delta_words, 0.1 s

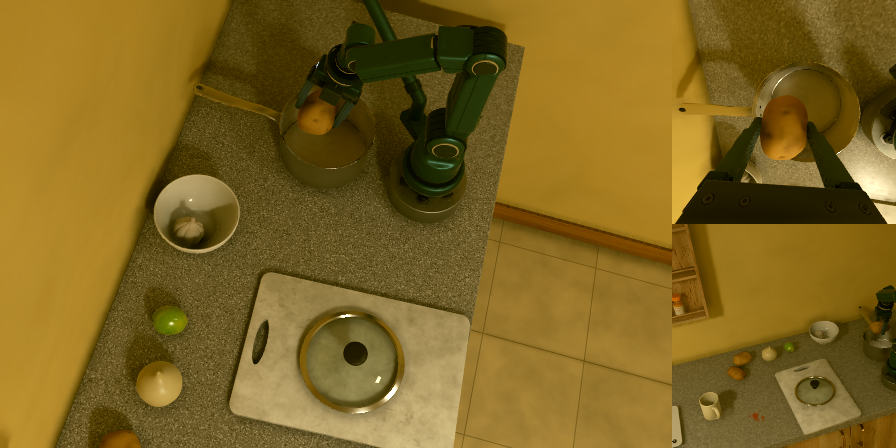R 94 1288 839, -20 98 7, 92 21 -34, 63. Camera 1422, 9 90 43, 100 -10 0

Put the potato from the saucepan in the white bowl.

R up 1 tipaway 0 close 3
